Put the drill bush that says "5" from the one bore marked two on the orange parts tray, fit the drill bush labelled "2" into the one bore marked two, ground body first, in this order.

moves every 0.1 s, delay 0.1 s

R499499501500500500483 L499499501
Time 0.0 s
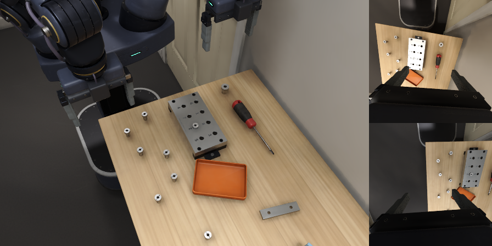C554 R462632348500600500589500547110e410550403 L531623396500600500589500546110e515548471

R503501502497498498500
R508505504493496495466
R518512509491495493500
R528518514490494492468
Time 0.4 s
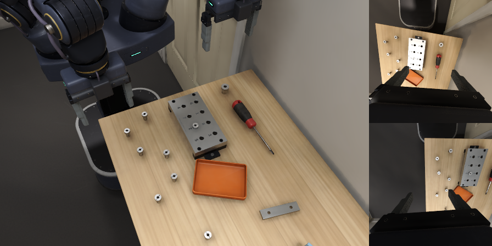C554 R464633349505600494587499550084e409549405 L531623396500600500589500546110e515548471

R536524517489494492500
R540527521489494492480
R543529523489493492500
R544529524490493492491
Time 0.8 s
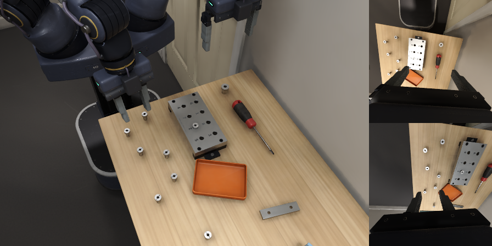C554 R480644357516597480582498557043e413549408 L531623396500600500589500546110e515548471

R544530524490494492500
R543529523490494492500
R543530523489494492500
R543532523489494492500
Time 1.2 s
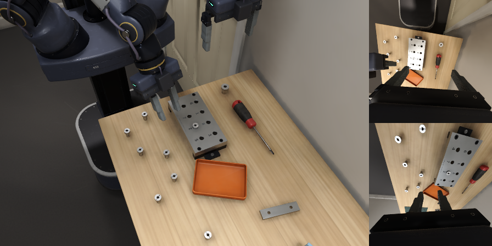C554 R500658367530590467576499566036e432553416 L531623396500600500589500546110e515548471

R538534520490494492500
R528535514491494492500
R517532509493496494500
R508524505496498497500
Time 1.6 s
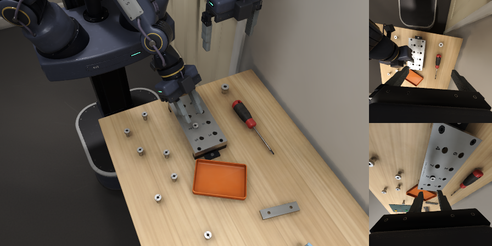C554 R513672373541582460570500571036e450563428 L531623397500600500589500546110e515548471

R502513501
hold
hold
hold
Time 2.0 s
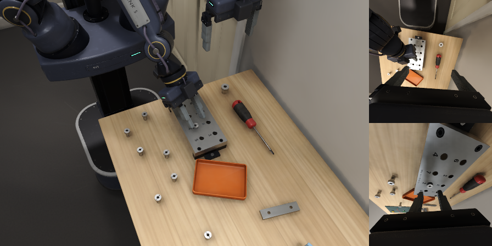C554 R514675373542581459570500572036e453566430 L531623396500600500589500546110e515548471

hold
R499500500
R499501500
R499505500
R498508500
R498510500
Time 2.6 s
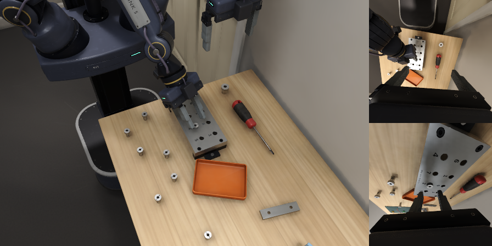C554 R514676373542581459570500572036e454567430 L531623397500600500589500546110e515548471

R498510501
R499507501
R499504501
hold
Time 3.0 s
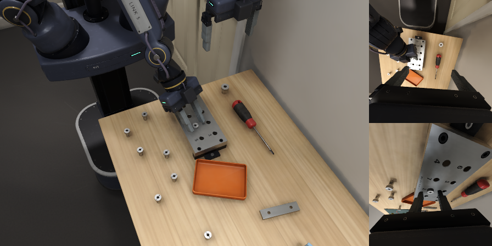C554 R514681373542581459570500572036e456570430 L531623397500600500589500546110e515548471

R499500500
R499499500500500500464
hold
hold
hold
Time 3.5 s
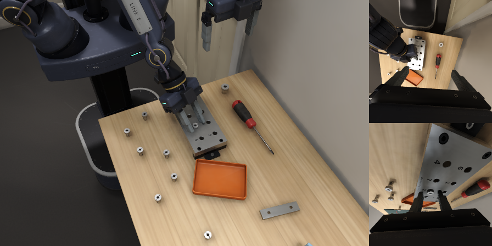C554 R514681373542581459570500572030e457570430 L531623397500600500589500546110e515548471

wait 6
R497499500
hold
hold
R497496501
R497492501
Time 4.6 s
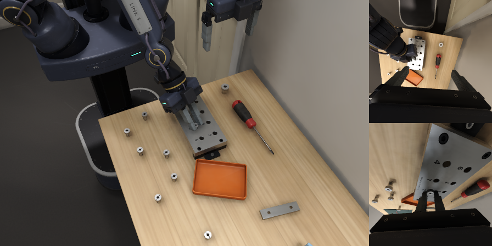C554 R514681373542581459570500572016e456570430 L531623397500600500589500546110e515548471

R497486501
R497484500
R498483500
R498484500
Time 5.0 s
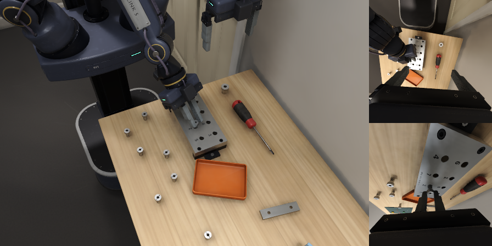C554 R514677373542581459570500572016e454567430 L531623396500600500589500546110e515548471

R500489501
R499495501
hold
hold
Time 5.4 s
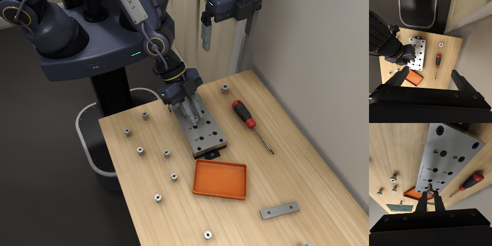C554 R513672373542581459570500572016e451564430 L531623397500600500589500546110e515548471

R501497496
R504494489
R508492479
R512492469
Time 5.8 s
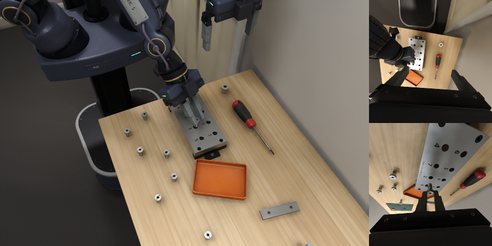C554 R515671370542581459570500572016e450564428 L531623397500600500589500546110e515548471

R516495460
R519498454
R520502453
R520506454
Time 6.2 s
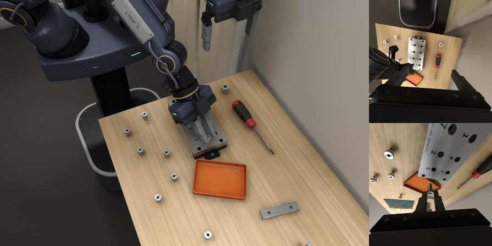C554 R522670353541581459570500571016e450568413 L531623396500600500589500546110e515548471

R516512460
R513517468
R508517481
R504513491
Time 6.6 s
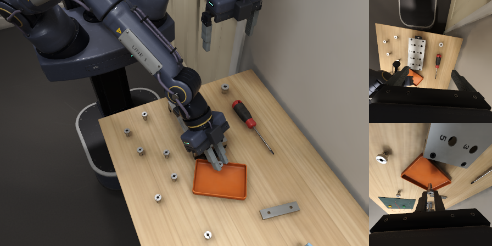C554 R529676338542581459570500571016e451580398 L531623396500600500589500546110e515548472

R500506497
R499501499
hold
hold
R500505501
